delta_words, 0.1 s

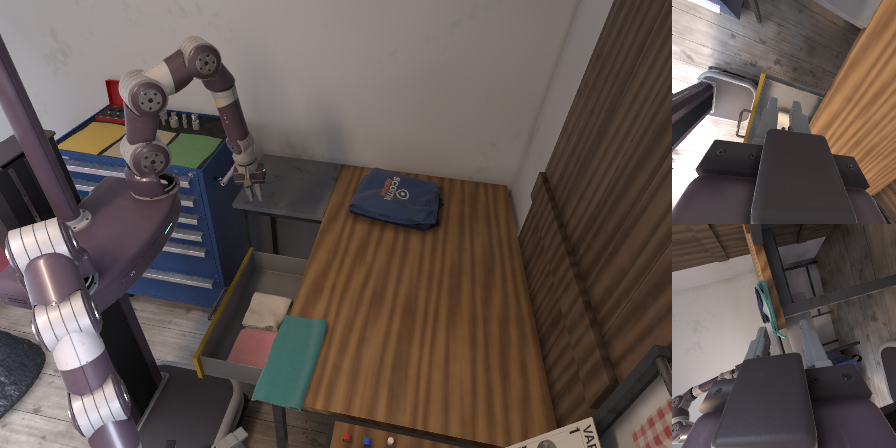R -198 1063 459, 66 23 72, -16 97 -16, 45. L -243 850 1172, 11 99 13, 99 -10 -2, 20. Base. Camera 1865, 2 64 77, 100 -3 0

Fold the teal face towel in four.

R right 2 away 4 tipaway 0 L right 2 down 3 away 5 tipaway 0 B514530500
